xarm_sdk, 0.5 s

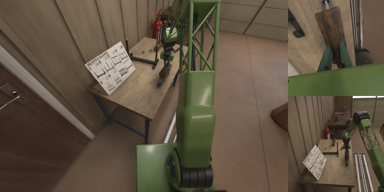R 852 -70 859, 6 -12 -99, -51 -86 7, 21. Base. Camera 15 190 1488, 62 -4 -78, -6 -100 0
arm.set_servo_cartesian([852.3, -69.8, 859.3, 175.7, -6.8, -30.3])
arm.set_gripper_position(173)
base.move(0.0, 0.0, 0.0)

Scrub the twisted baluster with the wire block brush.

arm.set_servo_cartesian([801.5, -39.8, 855.2, 175.8, -6.9, -30.3])
arm.set_gripper_position(0)
base.move(0.1, 0.0, 0.0)
